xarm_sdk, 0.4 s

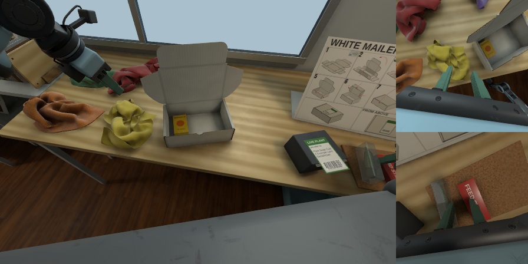R 309 -631 834, 23 -13 -97, -50 -86 0, 35. L 578 177 1006, 26 -21 -94, -68 -73 -3, 44. Base. Camera 193 -10 1282, 58 -8 -81, -14 -99 0
right.set_servo_cartesian([308.6, -631.2, 834.5, -179.8, -15.1, -30.2])
right.set_gripper_position(267)
left.set_servo_cartesian([577.9, 177.0, 1006.2, -178.2, -19.4, -43.8])
left.set_gripper_position(339)
base.move(0.0, 0.0, 0.0)

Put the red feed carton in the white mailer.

right.set_servo_cartesian([291.7, -647.8, 840.3, -179.9, -15.1, -21.8])
right.set_gripper_position(546)
left.set_servo_cartesian([577.9, 176.8, 1005.7, -178.2, -19.4, -43.8])
